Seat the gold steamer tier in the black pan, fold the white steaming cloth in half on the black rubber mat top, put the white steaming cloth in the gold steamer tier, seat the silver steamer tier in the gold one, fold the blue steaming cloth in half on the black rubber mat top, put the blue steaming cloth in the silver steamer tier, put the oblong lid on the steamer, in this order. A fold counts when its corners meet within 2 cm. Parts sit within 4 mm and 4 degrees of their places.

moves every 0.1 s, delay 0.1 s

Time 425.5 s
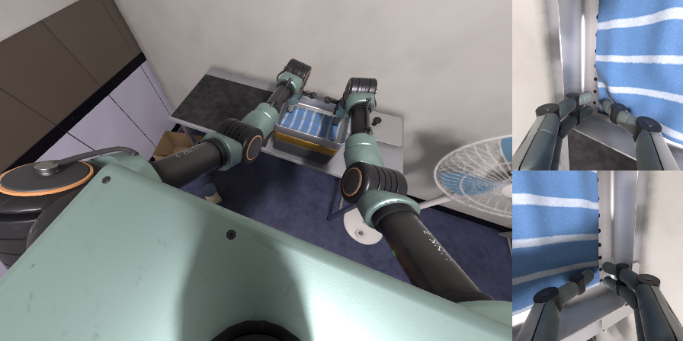C563 R588640388517589542533454583012t500486645i512515646m488515646e563588284 L541639406516590541467545417012t500515646i512485647m488486647e489588314

Lt500502501
Rt500496501
Rt500496501
Rt500495502 Lt500503500
Rt500493502i500502500m500502500 Lt500504500i500499500m500499500
R499496498t500483501i500511500m500510500 L498496499t500509500i500495500m500494500
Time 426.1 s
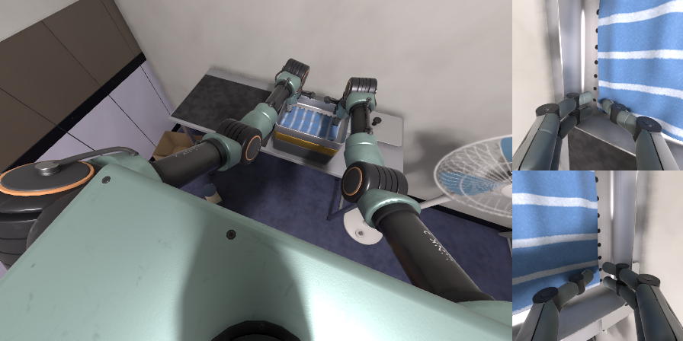C563 R588639388517589543533454583013t500485645i512515646m488515646e563587284 L540640406516590541467545417013t500515645i512485647m488486647e488588315

R499492497t500474500i500517500m500517500 L498491498t500510501
R498484495t500474499 L499482496t500509500
R497475494t500479499 L499473493t500501500
R500470490t500496500 L493471491498500501500t500497500
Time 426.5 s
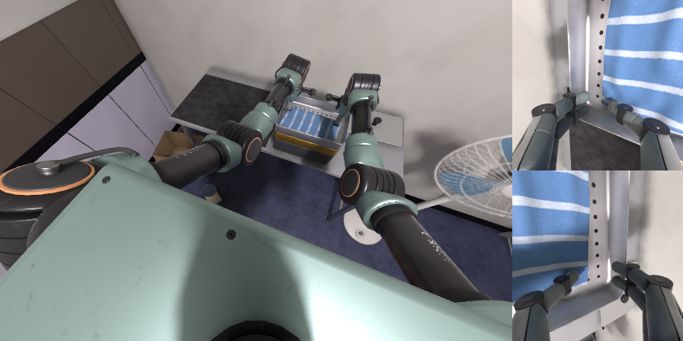C563 R587633386517589542533454583055t500458645i512530646m488531646e562589283 L540633405516590541467545417027t500525646i512481647m488480647e488589313

R504470485499501500500t500507500 L486472491496500502500
R513476477498502501500t500511500 L474478490492500503500
R522483469498503502500t500508500 L463486488488500504500
R527488464497503502500 L458492488486500506500
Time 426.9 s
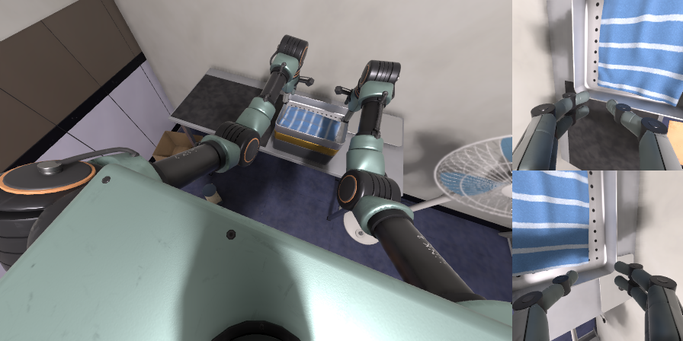C563 R593623377516590540536456583049t500465645i512532646m488532646e563594280 L529624401513594531465533412024t500521646i512480647m488480647e485590315

R530490460496503502500 L456494488486500506500
R531495460496503503500 L464495490489500505500
R531502461496504503500 L475497492492500503500
R532510463495504503500 L487497495495500502500
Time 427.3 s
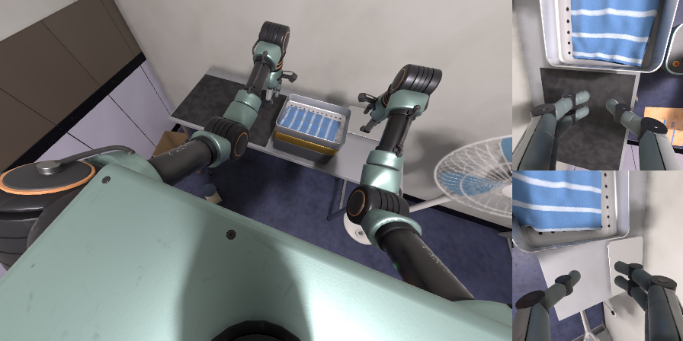C563 R606621360515593535541462583048t500467645i512532646m488532646e573601272 L514622396506599515463516408024t500521646i512480647m488480647e479590319

R532516465495503502500
R533520464495503502500
R531521464495503503500 L500500499
R530520465495503503500
